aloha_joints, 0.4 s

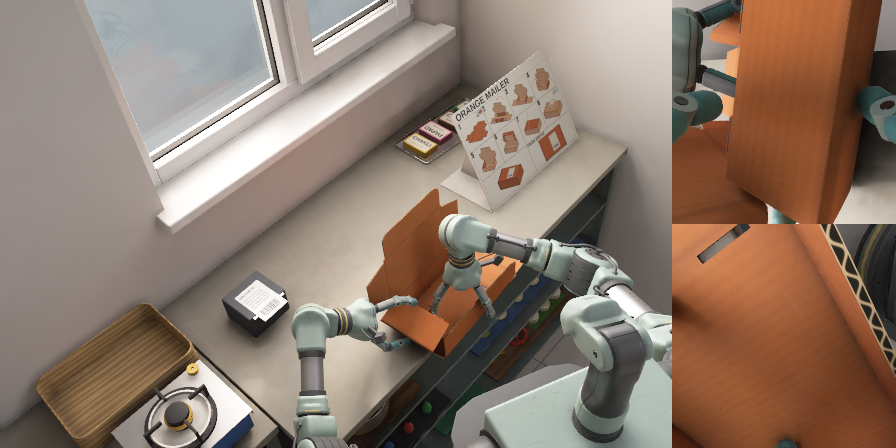R joints 68 14 -63 76 114 -133 -42, 557 -82 17, -4 -2 -100, -81 58 3, 142, tips 0 -82 147, 71 40 147, -69 42 147. L joints 41 27 -25 85 124 -97 21, 544 87 76, 5 -89 -46, -78 25 -58, 93, tips 0 57 147, 44 -25 148, -48 -27 147. Torso joints 263. Base. Camera -311 405 1291, 70 -17 -70, -35 -93 -13
[0.715, 0.479, -0.434, 1.489, 2.172, -1.690, 0.367, 0.65, 0.000, 0.057, 0.147, 0.044, -0.025, 0.148, -0.048, -0.027, 0.147, 1.182, 0.251, -1.106, 1.318, 1.990, -2.330, -0.733, 1.00, 0.000, -0.082, 0.147, 0.071, 0.040, 0.147, -0.069, 0.042, 0.147, 0.263, 0.000, 0.000, 0.000]

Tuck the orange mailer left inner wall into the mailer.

[0.651, 0.485, -0.453, 1.729, 1.807, -1.518, 0.614, 0.73, 0.000, 0.060, 0.146, 0.051, -0.029, 0.147, -0.052, -0.031, 0.147, 1.173, 0.229, -1.117, 1.258, 1.990, -2.336, -0.747, 0.94, 0.000, -0.075, 0.150, 0.069, 0.040, 0.147, -0.065, 0.032, 0.150, 0.263, 0.000, 0.000, 0.000]
